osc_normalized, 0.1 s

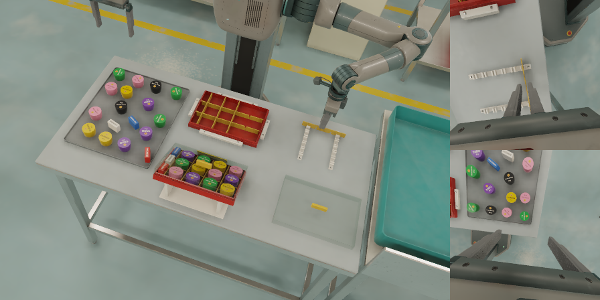R 414 -436 234, 0 0 -100, 0 -100 0, 128. L 393 450 53, 0 -1 -100, -100 1 0, 17. Base. Camera 1521 319 1277, -57 -13 -81, -33 94 8

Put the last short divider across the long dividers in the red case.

[0.000, 0.000, 0.000, 0.000, 0.000, 0.000, -1.00, -0.003, 0.010, -0.003, 0.000, 0.000, 0.000, 0.74, 0.000, 0.000, 0.000]
